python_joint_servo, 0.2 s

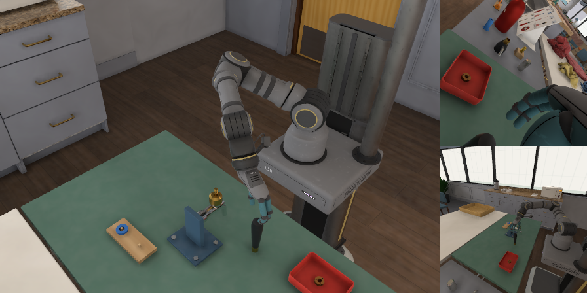R joints 68 70 103 117 -54 56 -19, 424 118 159, 0 1 -100, 38 93 1, 46, tips 12 10 104, 20 69 105, 5 69 105. Torso joints 503. Base. Camera 943 516 899, -54 -55 -64, -72 70 0
arm.servo_j([1.189, 1.221, 1.803, 2.049, -0.948, 0.980, -0.335])
arm.gripper.move(0.046)
arm.move_thumb(0.012, 0.010, 0.104)
arm.move_index(0.020, 0.069, 0.105)
arm.move_middle(0.005, 0.069, 0.105)
torso.move(0.503)
base.move(0.000, 0.000, 0.000)

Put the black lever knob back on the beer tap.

arm.servo_j([1.155, 1.263, 1.782, 2.029, -0.946, 1.008, -0.418])
arm.gripper.move(0.047)
arm.move_thumb(0.012, 0.009, 0.105)
torso.move(0.504)
